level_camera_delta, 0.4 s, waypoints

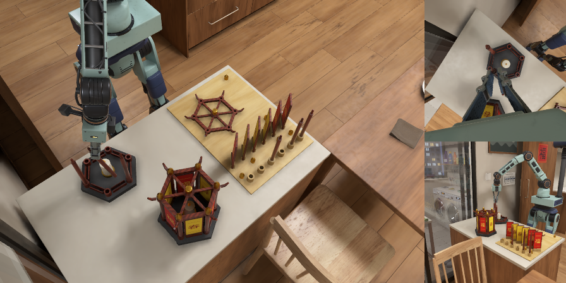R -310 945 537, -22 98 -3, -8 2 100, 13. Base. Camera 1190, 4 85 52, 100 -4 0

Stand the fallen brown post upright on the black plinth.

R513510458499498526495 B501500500
